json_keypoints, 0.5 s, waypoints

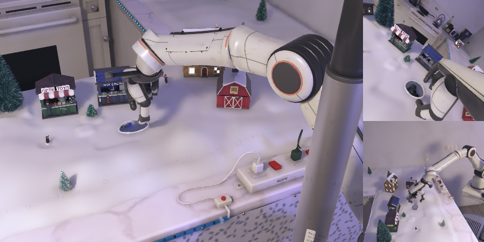R 410 687 56, -2 -3 -100, 75 66 -3, 38, tips 21 25 167, 22 108 168, 9 62 105, -14 57 93, -30 55 84. Camera -581 173 824, 76 29 -58, 36 -93 0
{"arm": {"points": [412.2, 690.7, 176.2, 387.7, 668.3, 57.3, 431.5, 706.6, 55.3], "thumb": [21.3, 25.1, 167.2], "index": [21.7, 107.8, 168.5], "middle": [9.1, 61.5, 105.1], "ring": [-13.8, 57.3, 93.5], "little": [-30.0, 55.3, 84.3]}}

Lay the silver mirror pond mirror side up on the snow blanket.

{"arm": {"points": [415.6, 707.1, 132.6, 392.3, 683.9, 13.6, 434.5, 724.1, 11.8], "thumb": [21.3, 25.1, 167.1], "middle": [9.2, 61.8, 104.4], "ring": [-13.9, 57.4, 92.7], "little": [-29.7, 55.3, 84.4]}}
